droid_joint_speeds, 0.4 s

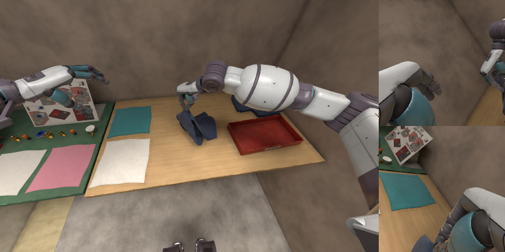R joints 85 47 -75 117 55 -58 33, 663 -45 246, 8 6 -99, 77 63 10, 0, tips 21 45 153, 25 63 154, 9 55 79. L joints 47 94 -34 130 106 -13 -18, 579 286 408, 44 -38 -82, -60 55 -57, 100, tips 21 2 154, 30 -118 155, 6 -119 155. Torso joints 525. Base. Camera 157 -9 695, 64 -7 -77, -12 -99 0

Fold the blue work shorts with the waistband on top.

[0.16, 0.01, 0.15, 0.04, 0.20, -0.13, -0.01, 1.00, 0.000, 0.000, 0.000, 0.000, 0.000, 0.000, 0.000, 0.000, 0.000, 0.00, 0.00, 0.00, 0.00, -0.01, 0.00, 0.01, 0.16, 0.000, 0.000, 0.000, 0.000, 0.000, 0.000, 0.000, 0.000, 0.000, 0.000, 0.000, 0.000, 0.000]
